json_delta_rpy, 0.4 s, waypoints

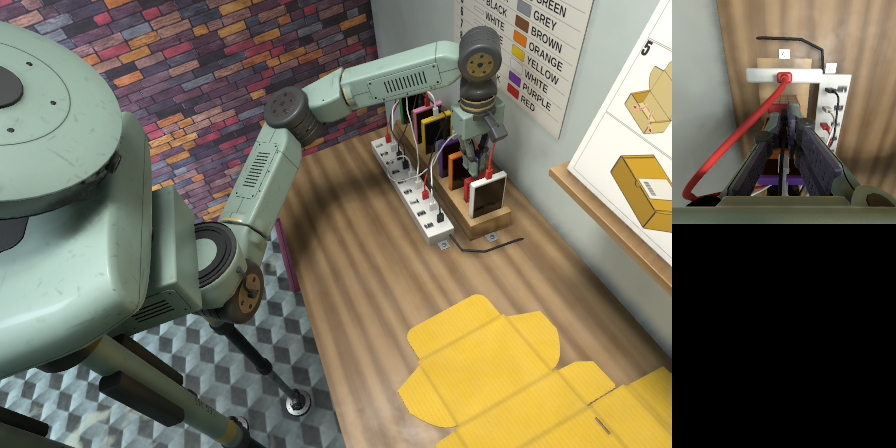R 777 126 155, 0 -2 -100, -100 -1 0, 8. Base. Camera 426 -463 798, 3 66 -75, 94 -28 -20

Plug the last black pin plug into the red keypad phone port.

{"arm": {"position": {"x": 0.0, "y": 0.0, "z": -11.0}, "rotation": {"roll": 0.0, "pitch": 0.3, "yaw": 0.0}, "grip": 0.06}, "base": {"forward": 0.0, "left": 0.1, "turn_left": 0.0}}
